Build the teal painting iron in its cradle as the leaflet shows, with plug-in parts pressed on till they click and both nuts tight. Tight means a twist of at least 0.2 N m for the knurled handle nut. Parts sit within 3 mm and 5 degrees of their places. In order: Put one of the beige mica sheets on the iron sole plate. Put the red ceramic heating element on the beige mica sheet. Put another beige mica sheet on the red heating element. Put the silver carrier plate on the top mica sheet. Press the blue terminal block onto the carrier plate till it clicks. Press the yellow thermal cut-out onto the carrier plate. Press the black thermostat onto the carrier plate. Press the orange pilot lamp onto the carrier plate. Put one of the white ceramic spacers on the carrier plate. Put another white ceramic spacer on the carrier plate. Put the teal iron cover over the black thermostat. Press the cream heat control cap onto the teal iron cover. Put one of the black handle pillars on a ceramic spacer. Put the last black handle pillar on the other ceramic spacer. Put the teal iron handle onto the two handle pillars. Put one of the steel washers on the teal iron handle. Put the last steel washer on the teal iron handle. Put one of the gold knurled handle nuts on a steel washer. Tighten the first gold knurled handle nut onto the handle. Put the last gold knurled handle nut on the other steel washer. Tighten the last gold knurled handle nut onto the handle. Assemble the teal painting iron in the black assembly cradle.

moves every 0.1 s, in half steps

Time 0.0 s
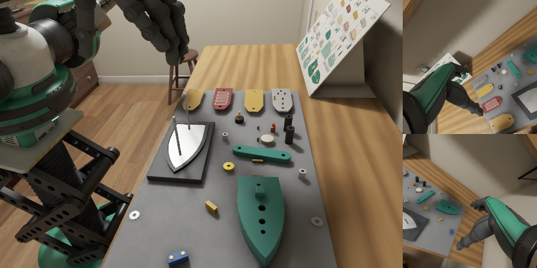C537 R477523327500600500597500477096t515488623i521606624m504606625r487607622l472604602e395522292 L505521420500600500402500521096t515512623i521394624m504394625r487393622l472396602e451517491

hold
B503496502
B510486508
L501500496 B518475514
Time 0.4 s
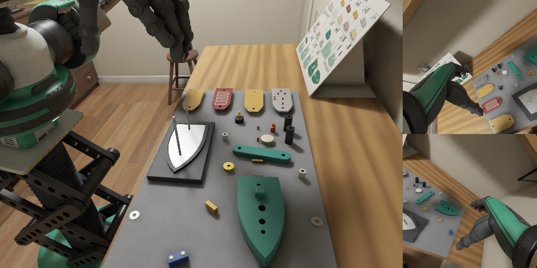C537 R479522326500600500598500479096t515488623i521606624m504606625r487607622l472604602e397522290 L506520420500600499402500519096t515512623i521394624m504394625r487393622l472396602e451517489

B520472516
B516478512
B508489506
hold
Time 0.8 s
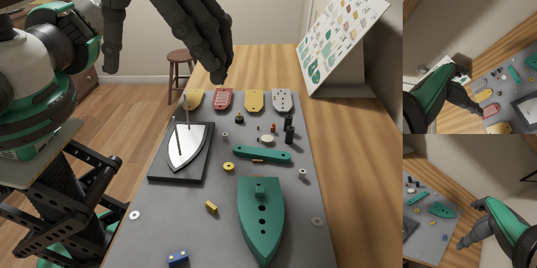C537 R487524317499600501598501482096t515488623i521606624m504606625r487607622l472604602e405522281 L511521412499600501401499517096t515512623i521394624m504394625r487393622l472396602e453517482

R488488519
hold
hold
hold
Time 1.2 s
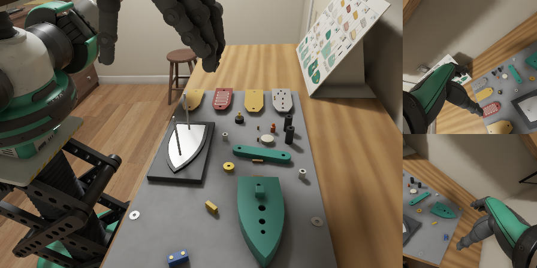C537 R486523319500600500598500482096t515488623i521606624m504606625r487607622l472604602e405522281 L510521414500600500401500517096t515512623i521394624m504394625r487393622l472396602e452517483

hold
hold
hold
hold
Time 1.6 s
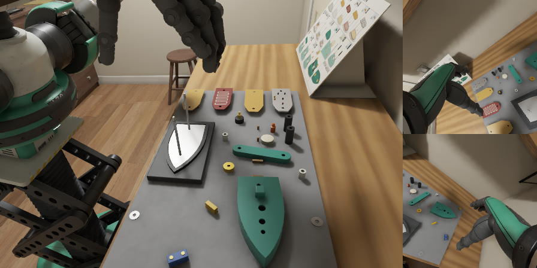C537 R485523320500600500598500482096t515488623i521606624m504606625r487607622l472604602e405522281 L510521414500600500401500517096t515512623i521394624m504394625r487393622l472396602e453517482

hold
R501502498 L501502498
R500502500e495494497 L500502500e497494505
Re489486497 Le494486508
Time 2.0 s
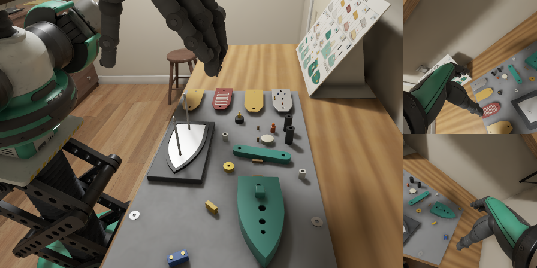C537 R486523319500600500598500482096t515488623i521606624m504606625r487607622l472604602e405522281 L511521414500600500401500517096t515512623i521394624m504394625r487393622l472396602e453517483

Re485476496 Le490478511
Re484476494 Le492478510
Re484474494 Le490474511
R502502500e485476496 L500502500e492478510
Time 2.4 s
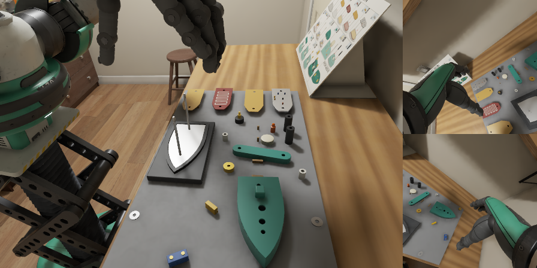C537 R485523319500600500598500482096t515488623i521606624m504606625r487607622l472604602e402517280 L510521414500600500401500517096t515512623i521394624m504394625r487393622l472396602e450512485

R500500500e489482497 L500502500e494484508
Re493488498 L500498500e495488503
hold
L500500500
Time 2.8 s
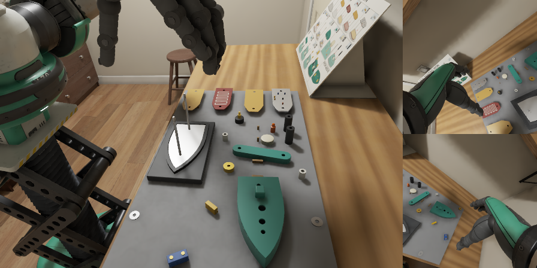C537 R485523319500600500598500482096t515488623i521606624m504606625r487607622l472604602e400514280 L510521414500600500401500517096t515512623i521394624m504394625r487393622l472396602e449509486

hold
hold
hold
R487502507500492500500 L486504512t500497501i500503501m500504500r500504500l500503502
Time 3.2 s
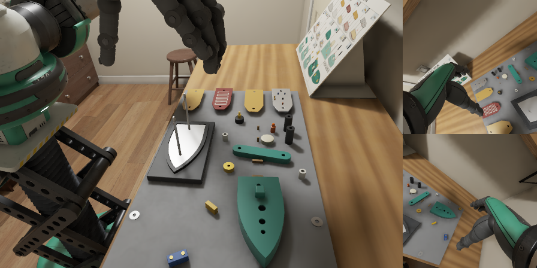C537 R485523319500600500598500482096t515488623i521606624m504606625r487607622l472604602e400514280 L510521414500600500401500517096t515512623i521394624m504394625r487393622l472396602e450509486

R477514516500484500500 L473516525t500491501i500509501m500509500r500510500l500507504
R464544523500476500500 L460542539500502500500t500488501i500511501m500512500r500512500l500509504
R459572526500468500500 L451570545t500488500i500512500m500512500r500512500l501509504
R457590527500464500500 L449588545500502500500t500497500i500501500m500501500r500505500l500504502
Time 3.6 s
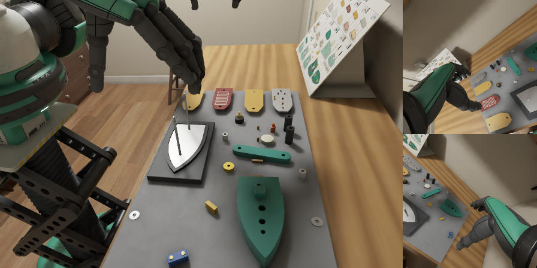C537 R478534324500600500600500502096t515488623i521606624m504606625r487607622l472604602e395520276 L502532422501600500402501517076t515499624i521408625m504407625r488407622l472406607e445515496

R461596526500462500500 L453594542500502500500t500485501i500508501m500505500r500505500l500504502
R464598523500462500500 L455596542t500497500i500504500m500504500e451544561
R466600523502462500500 L457598541500502502500t500488500i500506500m500504500e448540556
R468600520502464501500 L458598539t500503499i500497499e446538550
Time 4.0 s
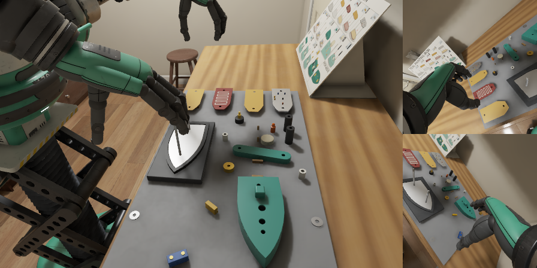C537 R471554329500600500596500529096t515488623i521606624m504606625r487607622l472604602e385529271 L493552430501600500402501519063t515490625i521413626m504410625r488410622l472409609e435525509

R472602519500464502500 L459598537500502500500i500499500m500501500
R477602516500464500500 L463602534
R482600512500464500500 L466604531500502500500t500503500i500501500
R489588507502468500500 L470606528
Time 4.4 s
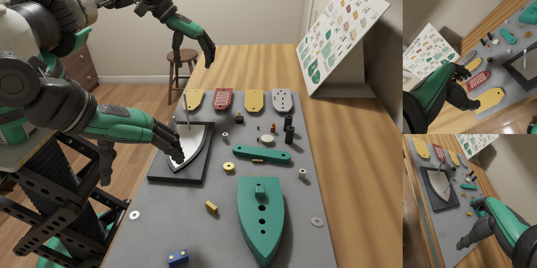C537 R466576333500600500585500553096t515488623i521606624m504606625r487607622l472604602e378535270 L485574437501600500402501520068t515495624i521411626m504411625r488410622l472409609e423533518

R493572504502476500500 L473604523500502500500
R496550501500486500500 L480592517500502500500
R500532500500494500500 L488578509
R500516500500498500500 L495556503498502500500
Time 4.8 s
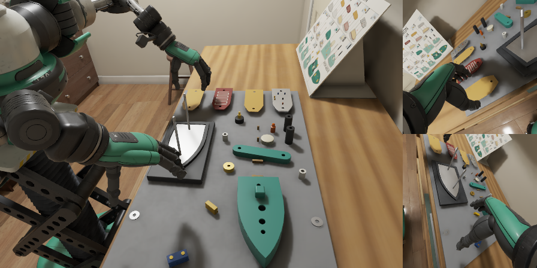C537 R465585333500600500580500560096t515488623i521606624m504606625r487607622l472604602e377537270 L482593440501600500402501521069t515495624i521411626m504411625r488410622l472409609e417538521

R500506500 L499536502
L500516502
L498506500
hold
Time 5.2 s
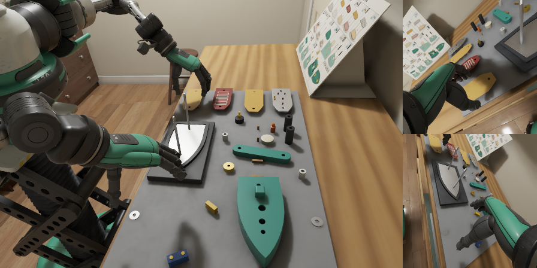C537 R465586333500600500580500560096t515488623i521606624m504606625r487607622l472604602e377537270 L481596440501600499402501522069t515495624i521411626m504411625r488410622l472409609e416538521

hold
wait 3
L502510500
L503520497500498500500
L501524498
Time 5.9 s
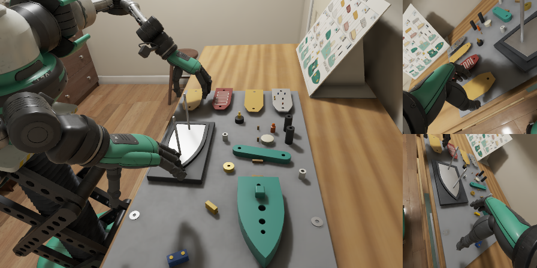C537 R465586333500600500580500560096t515488623i521606624m504606625r487607622l472604602e377537270 L482599440501600499402501521069t515495624i521411626m504411625r488410622l472409609e417539521

L501522498
L500518500
L500514500
hold
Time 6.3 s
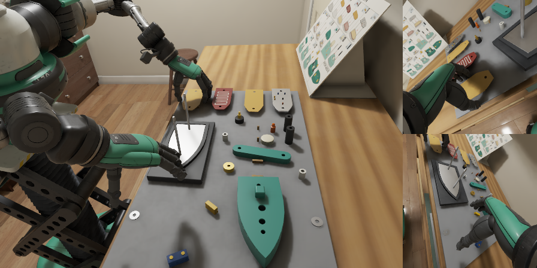C537 R465586333500600500580500560096t515488623i521606624m504606625r487607622l472604602e377537270 L482602440501600499402501521069t515495624i521411626m504411625r488410622l472409609e418540520

hold
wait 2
L500496500
hold
hold
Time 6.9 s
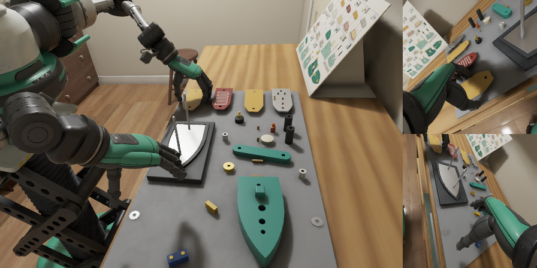C537 R465586333500600500580500560096t515488623i521606624m504606625r487607622l472604602e377537270 L482602440501600499402501521069t515495624i521411626m504411625r488410622l472409609e418540520

hold
Lt500495500i500505500m500505500r500505500l500505501
Li500510500
Lt500495500i500504500m500505500r500505500l500505500
Lt500496500i500504500m500505500r500505500l500504500
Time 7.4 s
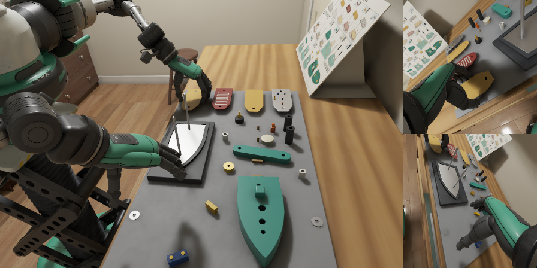C537 R465586333500600500580500560096t515488623i521606624m504606625r487607622l472604602e377537270 L482602440501600499402501521058t515490624i521418626m504416625r488416622l472415609e418540520

Lt500496500i500502500m500505500r500505500
Lt500496500l500503500
Lt500498500m500501500r500506500l500505500
Lm500499500l500505500
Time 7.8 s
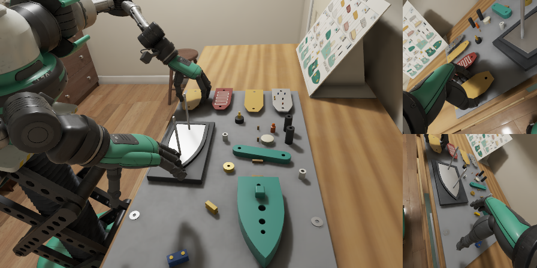C537 R465586333500600500580500560096t515488623i521606624m504606625r487607622l472604602e377537270 L482602440501600499402501521053t515488624i521420626m504420625r488421622l472420610e418540520

L498488500t500498500m500501500r500505500l500504500
L498470500i500502500r500499500
L500446500m500501500r500501500
L501422496i500501500
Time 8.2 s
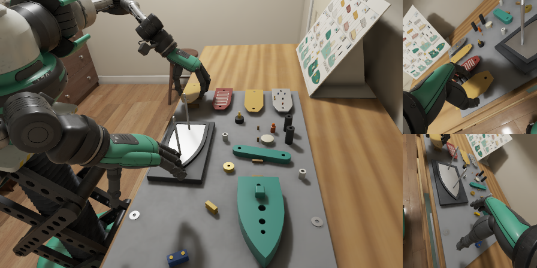C537 R465586333500600500580500560096t515488623i521606624m504606625r487607622l472604602e377537270 L482594440501600499402501521053t515489625i521420626m504420625r487422622l472423610e417539521

L500410482r500501500
L498408459e541476484
L497418437e567468469
Re500492498 L495430421502500500500
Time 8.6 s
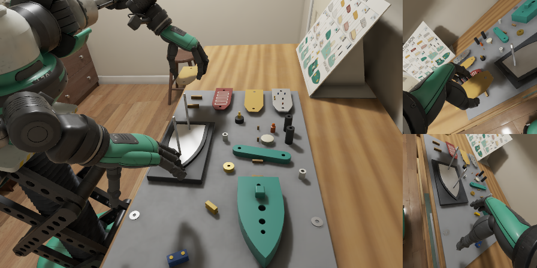C537 R465586333500600500580500560096t515488623i521606624m504606625r487607622l472604602e377537270 L481576430501600499402501521053t515489625i521420626m504420625r487422622l472423610e424534517

L494444409
L495452402
L492464399
L493470397
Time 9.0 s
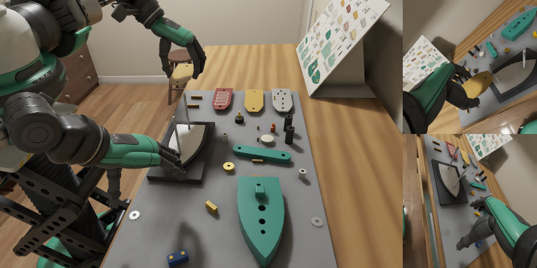C537 R465586333500600500580500560096t515488623i521606624m504606625r487607622l472604602e377536270 L480567410501600500402501521053t515489625i521420626m504420625r487422622l472423610e443526502

L493478395498502500500
L492488393
L493500403e547480404
L495512419
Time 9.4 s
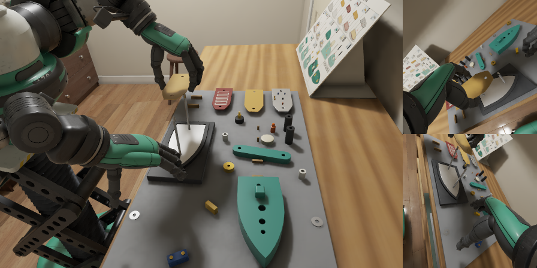C537 R465586333500600500580500560096t515488623i521606624m504606625r487607622l472604602e377536270 L479565389501600500402501521053t515489625i521420626m504420625r487422622l472423610e456522482

L495522446
L498528474
L499522494
hold
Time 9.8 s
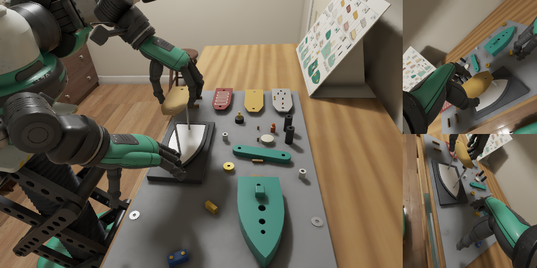C537 R465586333500600500580500560096t515488623i521606624m504606625r487607622l472604602e377536270 L479570383501600500402501521053t515489625i521420626m504420625r487422622l472423610e459523475

hold
hold
L500500498
L500500500
hold
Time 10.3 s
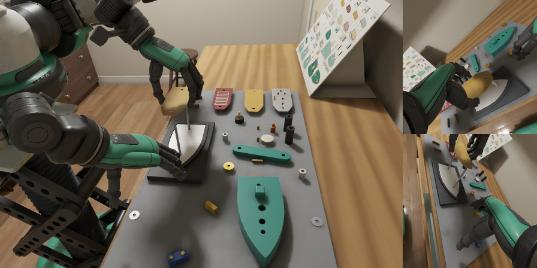C537 R465586333500600500580500560096t515488623i521606624m504606625r487607622l472604602e377536270 L479570383501600499402501521053t515489625i521420626m504420625r487422622l472423610e459523475

hold
hold
L501502498502500500500
L503504495
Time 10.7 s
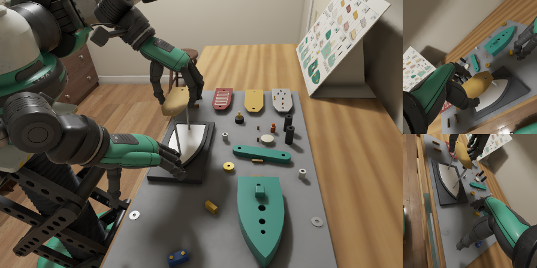C537 R465586333500600500580500560096t515488623i521606624m504606625r487607622l472604602e377536270 L479571383501600500402501521053t515489625i521420626m504420625r487422622l472423610e459523475

L505506495504500499500
L505504495
L503502497
hold
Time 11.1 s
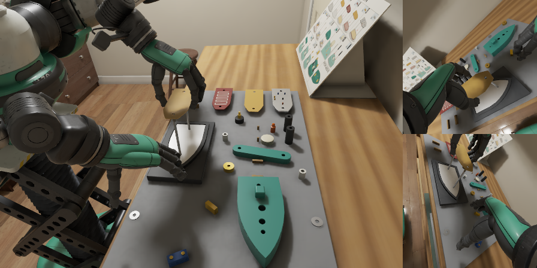C537 R465586333500600500580500560096t515488623i521606624m504606625r487607622l472604602e377536270 L480571382502600501402501521053t515489625i521420626m504420625r487422622l472423610e460523473

hold
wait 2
L500502500500502502500
L498506500
L498508500
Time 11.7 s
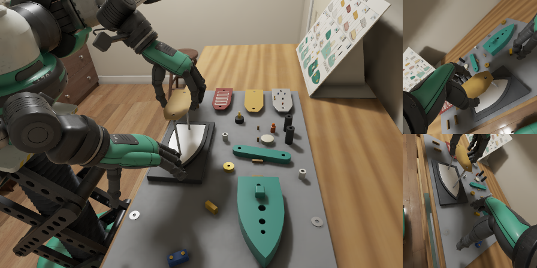C537 R465586333500600500580500560096t515488623i521606624m504606625r487607622l472604602e377536270 L480572382501600502402500522053t515489625i521420626m504420625r487422622l472423610e460523473

L500508500
L500504500
hold
hold
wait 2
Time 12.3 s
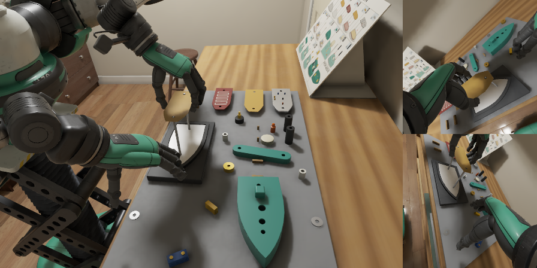C537 R465586333500600500580500560096t515488623i521606624m504606625r487607622l472604602e377536270 L480573382501600502402500522053t515489625i521420626m504420625r487422622l472423610e460524473

L500516500
L500536500
L498554500
L498560500500500498500e503522497
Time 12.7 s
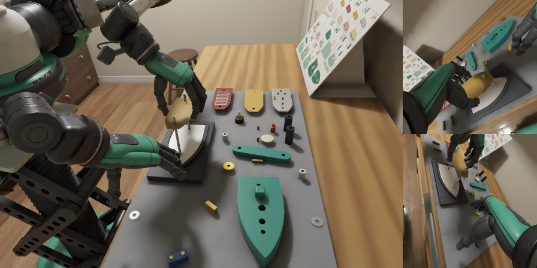C537 R465586333500600500580500560096t515488623i521606624m504606625r487607622l472604602e377536270 L480580382501600502403500522053t515489625i521420626m504420625r487422622l472423610e460527473

L498564500e503522497
L498562500e503524497
L500554500
L500540500
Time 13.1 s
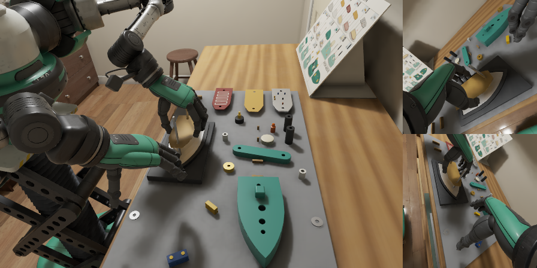C537 R465586333500600500580500560096t515488623i521606624m504606625r487607622l472604602e377536270 L480592382501600502403501522053t515488625i521420626m504420625r487422622l472423610e461532472

L500526500
L498518500
hold
hold
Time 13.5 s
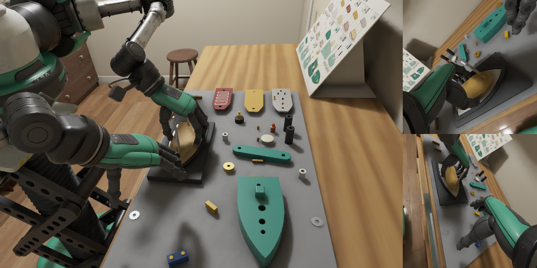C537 R465586333500600500580500560096t515488623i521606624m504606625r487607622l472604602e377536270 L480597382502600502403501522053t515488625i521420626m504420625r487422622l472423610e461534471

L500500502
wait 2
Lt500499500
Lt500501500i500499500m500499500r500499500l500499500
Lt500502500i500498500m500498500r500498500l500498500
Lt500502500i500497500m500497500r500497500l500497500
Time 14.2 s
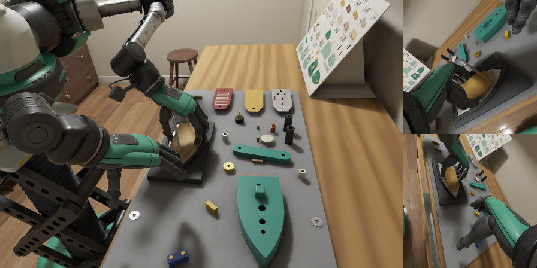C537 R465586333500600500580500560096t515488623i521606624m504606625r487607622l472604602e377536270 L480597382502600502403501522055t515489625i521419626m504420625r487421622l472422610e461534471

Lt500503500i500497500m500497500r500497500l500497500
Lt500504500i500496500m500496500r500496500l500496500
hold
Lt500505500
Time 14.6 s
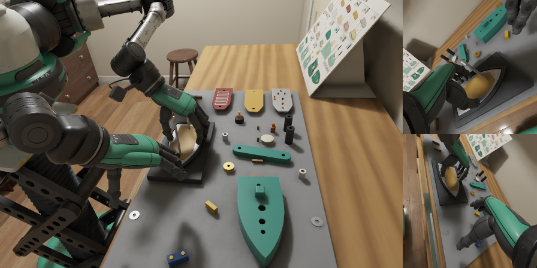C537 R465586333500600500580500560096t515488623i521606624m504606625r487607622l472604602e377536270 L480597382502600502402501522060t515490625i521416626m504415625r487416622l472418610e461534471

L498500500
Lt500506500i500498500
hold
L498498500t500507500
L498490500t500507499i500497500
L498484500t500508499
L500484502t500501500i500499500r500497500l500496500
